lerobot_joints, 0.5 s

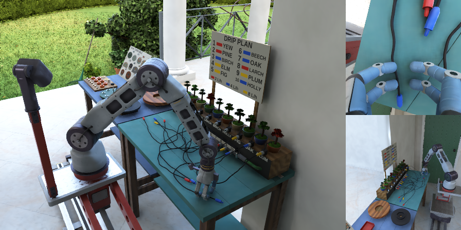R joints 134 42 108 0 30 -68, -96 -387 3, -1 -1 -100, 40 -92 0, 21, tips 18 -18 131, 18 19 131, -18 18 131, -18 -18 131. Torso joints 408. Base. Camera -831 299 915, 73 -50 -46, -56 -83 0
{"j1.pos": 134.3, "j2.pos": 41.8, "j3.pos": 107.5, "j4.pos": -0.1, "j5.pos": 30.1, "j6.pos": -67.8, "grip.pos": 17, "thumb_x.pos": 18.4, "thumb_y.pos": -18.4, "thumb_z.pos": 130.7, "index_x.pos": 18.4, "index_y.pos": 19.1, "index_z.pos": 130.6, "middle_x.pos": -18.4, "middle_y.pos": 18.3, "middle_z.pos": 130.6, "ring_x.pos": -18.4, "ring_y.pos": -18.4, "ring_z.pos": 130.6, "t1.pos": 408.1, "forward.pos": 0.0, "left.pos": 0.0, "turn_left.pos": 0.0}

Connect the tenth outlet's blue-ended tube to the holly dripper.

{"j1.pos": 132.4, "j2.pos": 40.9, "j3.pos": 99.6, "j4.pos": -10.5, "j5.pos": 42.6, "j6.pos": -57.8, "grip.pos": 17, "thumb_x.pos": 18.4, "thumb_y.pos": -18.3, "thumb_z.pos": 130.7, "index_x.pos": 18.4, "index_y.pos": 19.4, "index_z.pos": 130.8, "middle_x.pos": -18.4, "middle_y.pos": 18.2, "middle_z.pos": 130.7, "ring_x.pos": -18.4, "ring_y.pos": -18.8, "ring_z.pos": 130.6, "t1.pos": 408.1, "forward.pos": 0.0, "left.pos": 0.0, "turn_left.pos": 0.0}
